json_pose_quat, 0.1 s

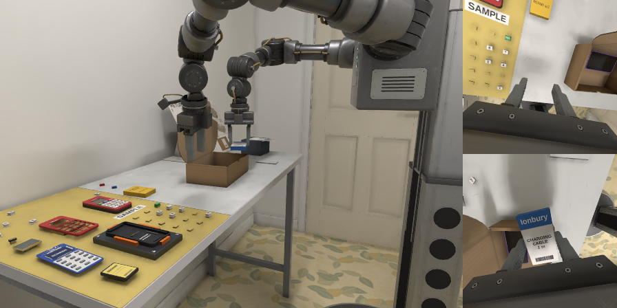R 531 -117 116, -1 0 -100, -98 -21 1, 57. L 545 251 147, 9 -21 -97, -6 -98 21, 50. Base. Camera 185 1013 308, 31 -93 -20, -95 -32 0
{"right": {"position": [0.531, -0.117, 0.116], "rotation": [0.004, 0.777, -0.629, -0.001], "gripper": 0.057}, "left": {"position": [0.545, 0.251, 0.147], "rotation": [0.105, 0.993, -0.023, 0.048], "gripper": 0.050}, "base": [0.000, 0.000, 0.000]}

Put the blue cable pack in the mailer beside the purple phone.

{"right": {"position": [0.546, -0.068, 0.101], "rotation": [0.001, 0.715, -0.700, -0.002], "gripper": 0.055}}
